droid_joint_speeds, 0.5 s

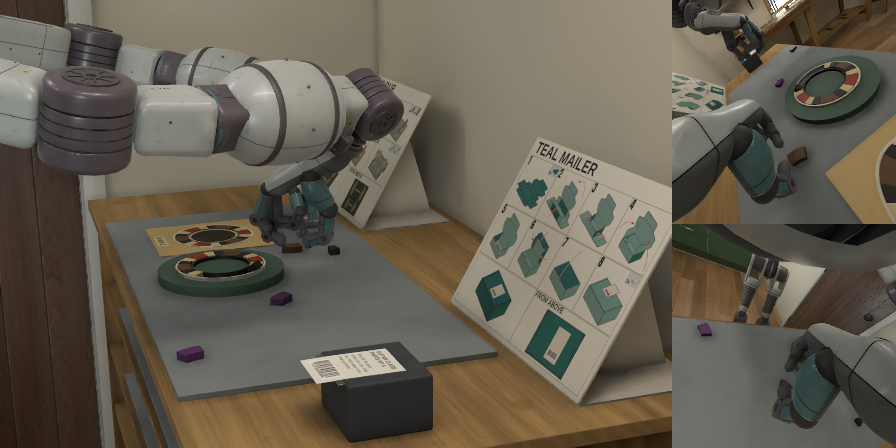R joints 87 23 -81 58 111 -103 -114, 732 -104 1013, 1 0 -100, -88 48 -1, 14, tips 24 34 133, 26 82 135, 9 54 93. L joints 82 41 -84 63 118 -68 -79, 771 248 931, -1 0 -100, 1 100 0, 14, tips 25 -34 134, 26 -82 136, 9 -54 93. Torso joints 554. Base. Camera 611 -1756 1506, 11 96 -27, 99 -12 -2

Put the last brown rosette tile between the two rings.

[0.00, 0.00, 0.00, 0.01, 0.00, 0.00, 0.00, 0.88, 0.000, 0.000, 0.000, 0.000, 0.000, 0.000, 0.000, 0.000, 0.000, -0.03, 0.03, 0.00, 0.07, -0.02, 0.06, 0.03, 0.89, 0.000, 0.000, 0.000, 0.000, 0.000, 0.000, 0.000, 0.000, 0.000, 0.000, 0.000, 0.000, 0.000]
